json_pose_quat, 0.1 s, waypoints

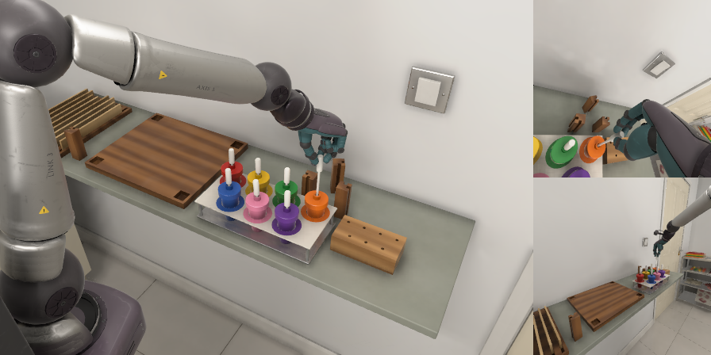R 466 -352 204, 4 -6 -100, 70 -71 7, 5, tips 15 37 124, 24 56 126, 7 58 125, -10 41 63, -22 39 57. Base. Camera -289 -422 762, 76 18 -63, 23 -97 -1
{"arm": {"position": [0.466, -0.352, 0.204], "rotation": [0.034, 0.925, 0.378, 0.008], "gripper": 0.005, "thumb": [0.015, 0.037, 0.124], "index": [0.024, 0.056, 0.126], "middle": [0.007, 0.058, 0.125], "ring": [-0.010, 0.041, 0.063], "little": [-0.022, 0.039, 0.057]}, "base": [0.000, 0.000, 0.000]}

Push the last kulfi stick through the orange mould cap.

{"arm": {"position": [0.466, -0.352, 0.142], "gripper": 0.000, "thumb": [0.015, 0.040, 0.123], "index": [0.024, 0.054, 0.125], "middle": [0.007, 0.057, 0.125], "little": [-0.022, 0.039, 0.058]}}
